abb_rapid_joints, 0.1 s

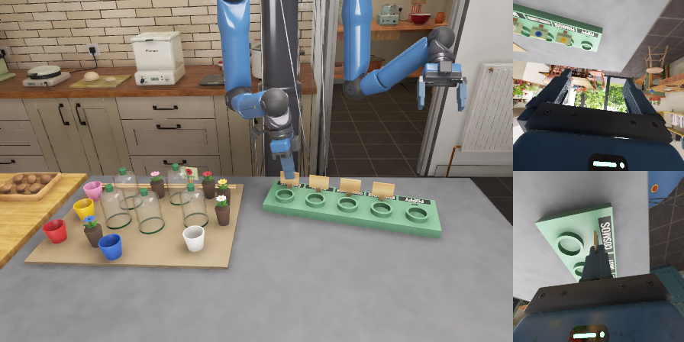R joints -6 -8 119 9 -103 -48, 399 -149 964, 13 16 -98, -83 55 -1, 2. L joints 32 -2 135 42 -101 -42, 462 283 1142, 64 -37 -67, 50 87 0, 94. Torso joints 804. Base. Camera 1232 -470 1487, -84 22 -50, 27 96 -4
T_ROB_R: MoveAbsJ [-5.8,-8.5,119.4,8.8,-102.5,-48.1], vmax, fine, tool0;
T_ROB_R: g_MoveTo 1.7;
T_ROB_L: MoveAbsJ [32.2,-2.3,134.8,41.9,-101.4,-41.8], vmax, fine, tool0;
T_ROB_L: g_MoveTo 94.0;
Set_torso [803.7];
Set_base [0.0,0.0,0.0];

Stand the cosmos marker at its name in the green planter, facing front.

T_ROB_R: MoveAbsJ [-5.8,-8.5,119.2,8.8,-102.4,-48.2], vmax, fine, tool0;
T_ROB_R: g_MoveTo 22.7;
Set_base [-0.1,-0.1,0.0];
